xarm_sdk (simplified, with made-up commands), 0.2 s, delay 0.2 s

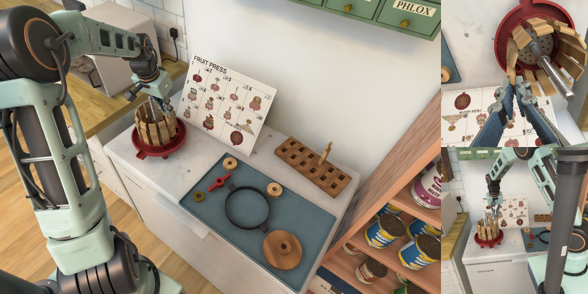R 516 262 200, 25 2 -97, -6 100 0, 6. Base. Camera 27 -236 815, 55 32 -77, 51 -86 1
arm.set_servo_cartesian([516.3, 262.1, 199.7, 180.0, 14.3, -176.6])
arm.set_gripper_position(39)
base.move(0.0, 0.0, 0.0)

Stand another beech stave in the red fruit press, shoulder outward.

arm.set_servo_cartesian([516.1, 261.8, 190.8, 180.0, 14.3, -176.6])
arm.set_gripper_position(3)
base.move(-0.1, 0.2, 0.0)
